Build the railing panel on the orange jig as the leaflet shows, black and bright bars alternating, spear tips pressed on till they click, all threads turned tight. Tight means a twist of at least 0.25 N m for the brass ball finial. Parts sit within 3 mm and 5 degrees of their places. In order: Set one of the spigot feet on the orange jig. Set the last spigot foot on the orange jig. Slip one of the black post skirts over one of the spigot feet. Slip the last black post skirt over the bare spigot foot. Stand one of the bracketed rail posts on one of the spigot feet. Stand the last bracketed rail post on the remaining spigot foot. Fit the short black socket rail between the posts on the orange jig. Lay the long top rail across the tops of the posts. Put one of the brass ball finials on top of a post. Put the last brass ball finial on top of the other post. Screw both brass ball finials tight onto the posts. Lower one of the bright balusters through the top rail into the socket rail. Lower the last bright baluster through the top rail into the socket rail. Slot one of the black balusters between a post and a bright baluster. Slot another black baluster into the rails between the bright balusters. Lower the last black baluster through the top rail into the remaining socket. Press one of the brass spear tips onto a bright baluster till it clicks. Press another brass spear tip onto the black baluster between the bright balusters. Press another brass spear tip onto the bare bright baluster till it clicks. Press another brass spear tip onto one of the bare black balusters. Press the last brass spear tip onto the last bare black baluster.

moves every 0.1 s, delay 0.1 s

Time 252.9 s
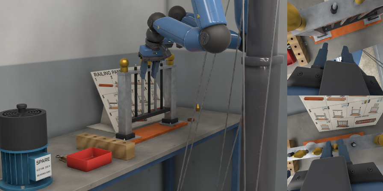C509 R511538720458586531560501580020e610516707 L504550674484592534591500542038e556508588

hold
R500507501499500497519
R501502500
R500501501
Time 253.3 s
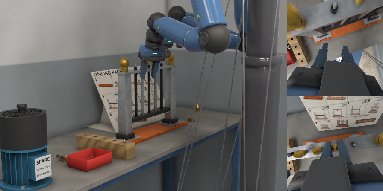C509 R512538720460587530560500580025e610516707 L504550674484593534591500542038e556508588

hold
hold
hold
hold
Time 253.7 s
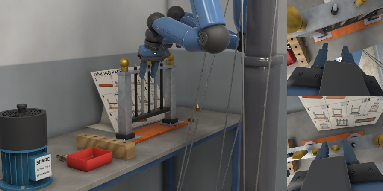C509 R511538721461587530560500580039e609516707 L504550674484593534591500542038e556508588

hold
hold
hold
R500486500
